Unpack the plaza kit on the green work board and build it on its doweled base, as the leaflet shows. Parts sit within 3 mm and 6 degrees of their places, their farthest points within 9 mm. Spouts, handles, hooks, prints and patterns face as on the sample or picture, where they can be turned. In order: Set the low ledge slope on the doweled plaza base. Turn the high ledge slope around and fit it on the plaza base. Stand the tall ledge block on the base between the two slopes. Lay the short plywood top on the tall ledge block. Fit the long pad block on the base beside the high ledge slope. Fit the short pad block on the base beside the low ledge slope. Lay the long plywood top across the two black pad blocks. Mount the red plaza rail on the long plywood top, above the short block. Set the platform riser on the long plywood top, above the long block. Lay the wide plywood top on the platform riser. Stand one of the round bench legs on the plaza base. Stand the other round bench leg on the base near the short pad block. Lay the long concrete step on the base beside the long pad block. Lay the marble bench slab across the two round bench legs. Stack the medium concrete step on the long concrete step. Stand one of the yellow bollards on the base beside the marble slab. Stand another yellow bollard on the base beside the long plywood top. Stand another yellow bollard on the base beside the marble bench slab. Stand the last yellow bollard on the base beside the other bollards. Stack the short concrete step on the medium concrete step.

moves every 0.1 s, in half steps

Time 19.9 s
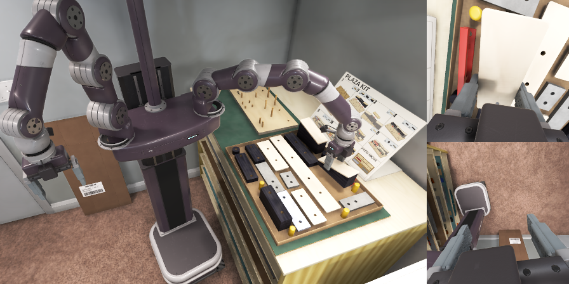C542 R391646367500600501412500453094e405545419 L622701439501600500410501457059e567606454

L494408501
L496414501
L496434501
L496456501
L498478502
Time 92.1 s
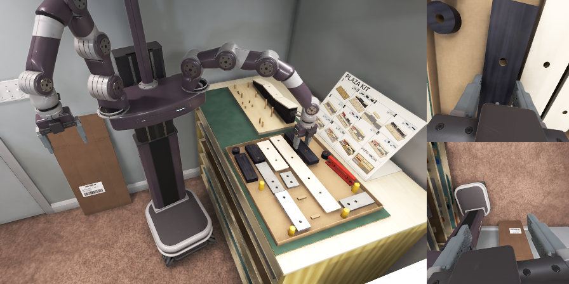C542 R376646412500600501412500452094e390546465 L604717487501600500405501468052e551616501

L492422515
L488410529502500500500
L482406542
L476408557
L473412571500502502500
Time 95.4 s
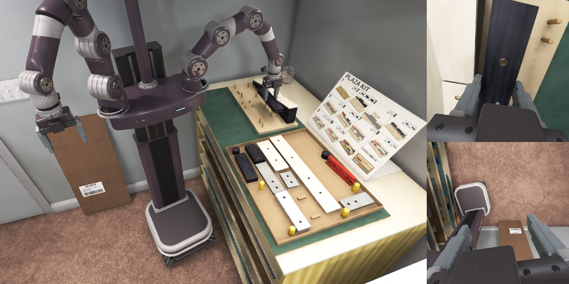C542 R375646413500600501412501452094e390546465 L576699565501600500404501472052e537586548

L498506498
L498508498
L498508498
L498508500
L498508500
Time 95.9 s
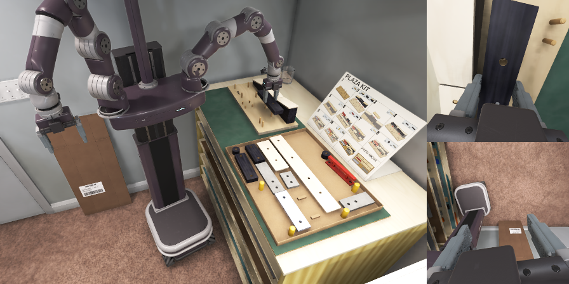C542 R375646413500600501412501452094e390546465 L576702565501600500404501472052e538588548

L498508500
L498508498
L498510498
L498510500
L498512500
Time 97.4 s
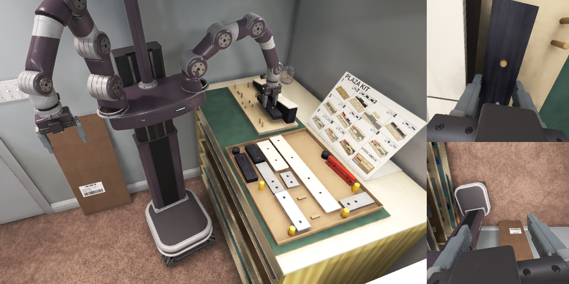C542 R375646413500600501412501452094e390546465 L576710565501600501404501471052e541594549

L498514500
L498514498
L498514498
L498512500
L498512500
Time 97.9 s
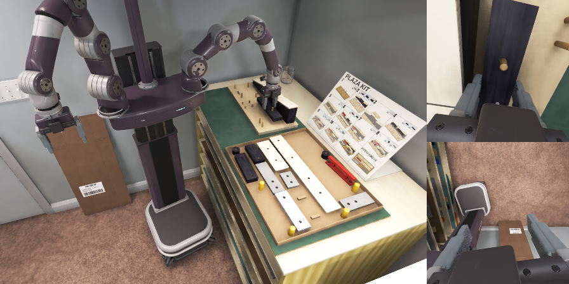C542 R375646413500600501412501452094e390546465 L576713565501600501404501472052e542597550

L498514498
L498514498
L498514500
L498514500
L498514498
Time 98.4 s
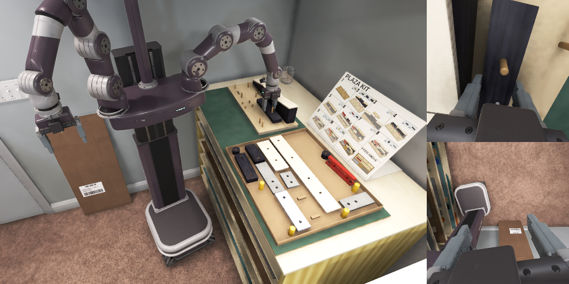C542 R375646413500600501412501452094e390546465 L576716565501600501404501472052e542600550

L498512498
L498512500
L498514500
L498514500
L498520500
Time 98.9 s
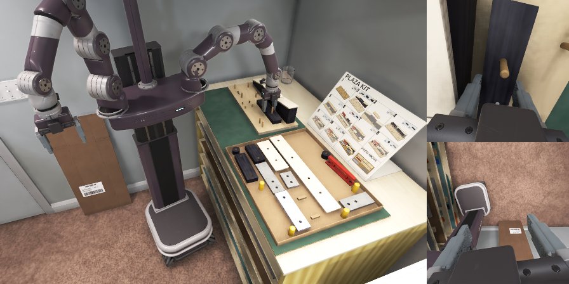C542 R375646413500600501412501452094e390546465 L576718565501600500404501472052e543601550

L498524500
hold
L498520498
L498516498
L498510498
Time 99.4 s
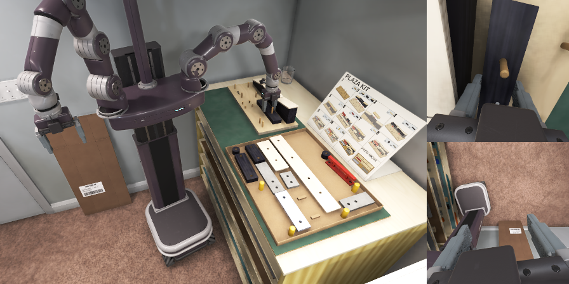C542 R375646413500600501412501452094e390546465 L576718565501600500404501472052e543601550

L498506500
L498500500
L498496500
hold
hold
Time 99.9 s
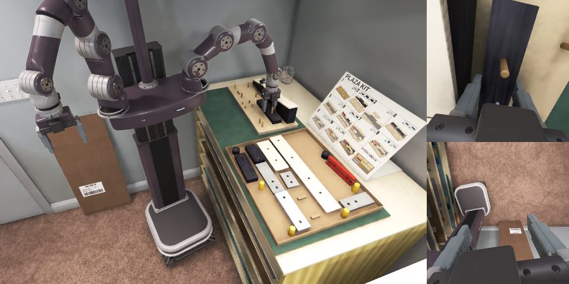C542 R376646413500600501412500452094e390546465 L576718565501600500404501472052e543601550

hold
L498498498500500500510
L496498497500500500504
hold
L500498500
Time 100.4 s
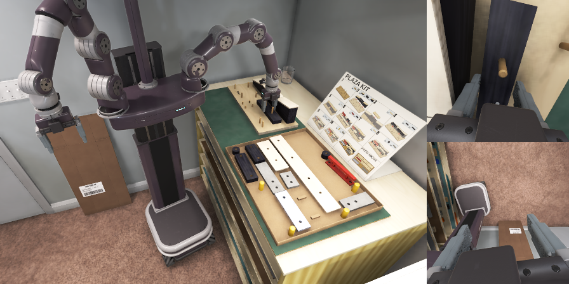C542 R375646413500600501412501452094e390546465 L576717565501600500404501471056e543601550

hold
hold
hold
hold
L498486498
L498470498
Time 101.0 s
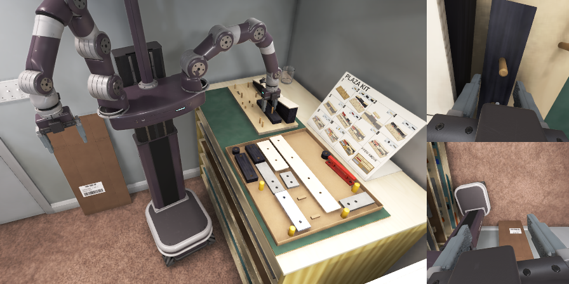C542 R375646413500600501412500452094e390546465 L576717565501600500404501472056e542600550

L498448500
L496432497
L495424489
L493430475500500500500
L488454450
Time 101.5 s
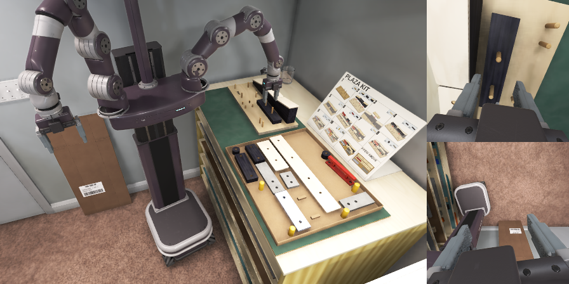C542 R375646413500600501412500452094e390546465 L576699561501600501404502471056e537586547

L486478425
L480500407
L477514396
L474520392
L470520393
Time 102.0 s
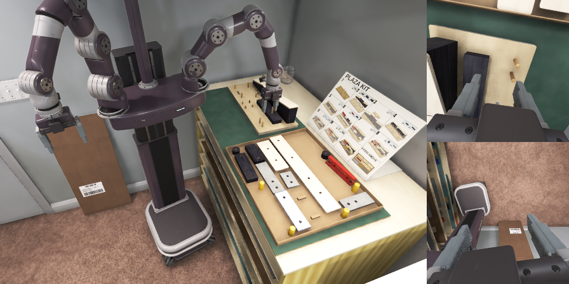C542 R375646413500600501412500452094e390546465 L570701536501600501404501471056e538582532

L467520395
L465520395
L463520394
L459518396498502500500
L457518398
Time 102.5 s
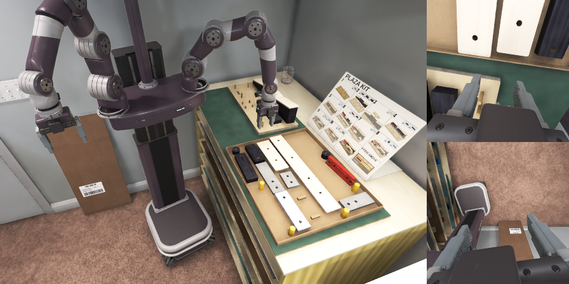C542 R375646413500600501412500452094e390546465 L561706508501600500404501472056e538583514

L455518399
L451518399
L448518400
L448516402
L446516402
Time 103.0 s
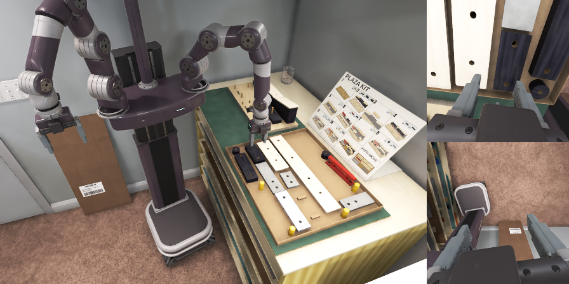C542 R375646413500600501412500452094e390546465 L548711482501600500404501472056e533586493

L444516402
L444518404
L447516410
L454514421
L465508443
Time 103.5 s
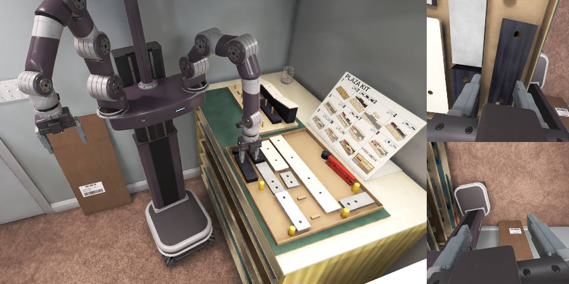C542 R375646412500600501412501452094e390546465 L535715459501600500404501472056e523590474

L478506465
L490502485
hold
hold
hold
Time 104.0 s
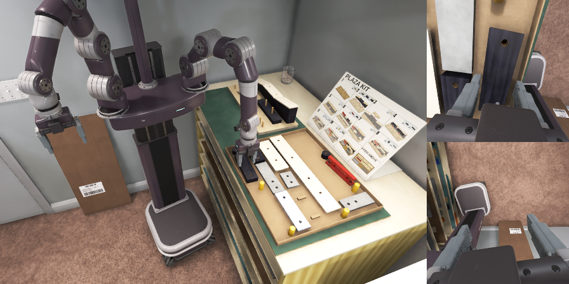C542 R375646412500600501412501452094e390546465 L533716456501600499404501472056e520591470

hold
hold
hold
L499500504
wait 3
L500500502
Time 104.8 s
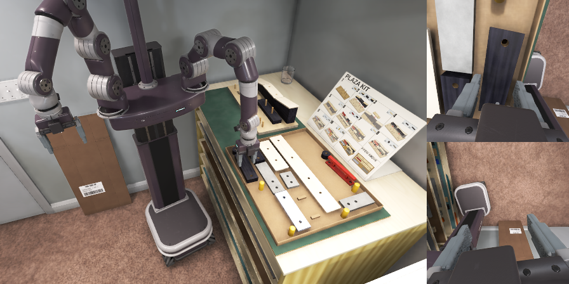C542 R375646412500600501412501452094e390546465 L533716456501600499404501472056e520591470

L500504502
L500506502
L499508504
L499508504502500500500
L500508502
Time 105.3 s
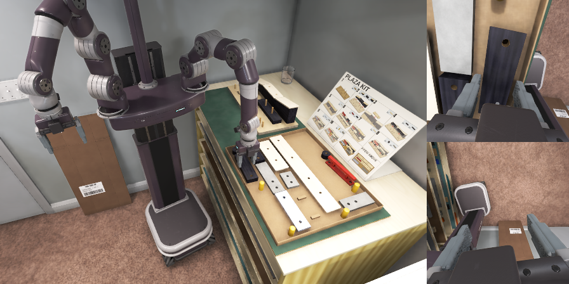C542 R375646412500600501412501452094e390546465 L533718456501600499404501472056e521593470

L500508502
L500508502
L500508502
L500508502
L500508502
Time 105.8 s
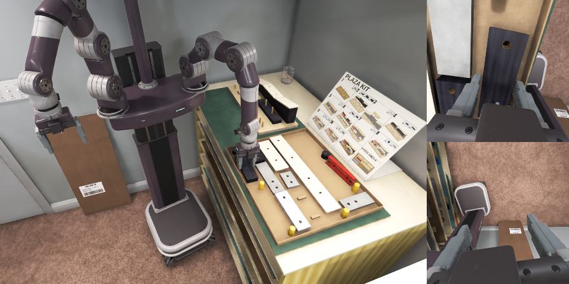C542 R375646412500600501412501452094e390546465 L533721456501600500404501472056e522596469

L500508502
L498508502
L498508502
hold
L500500502
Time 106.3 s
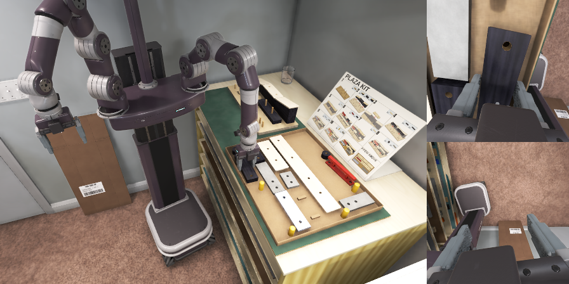C542 R375646412500600501412501452094e390546465 L533723456501600500404501472056e522598468

L500498502500500500460
L500500502500500500460
L500500502500500500490
L500500502500500500490
L500500502500500500490
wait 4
L498488502
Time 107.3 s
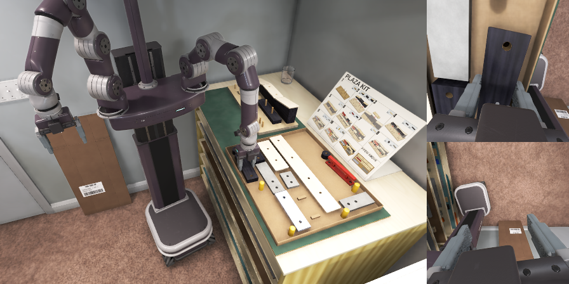C542 R375646412500600501412501452094e390546465 L533723456501600500404501472052e522598468

L497474504
L500456502
L500444502
L497448504
L498464502
